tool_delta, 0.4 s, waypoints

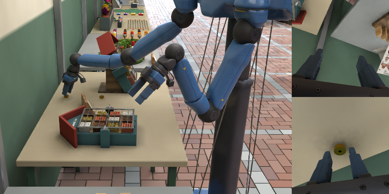R -455 758 1999, -31 94 12, -36 0 -93, 37. L -27 493 1269, -65 71 -27, 38 0 -93, 72. Base. Camera 797, 1 36 93, 100 -2 0

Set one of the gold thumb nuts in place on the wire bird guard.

R500500520499499500463 L500500500500500500500 B500500500
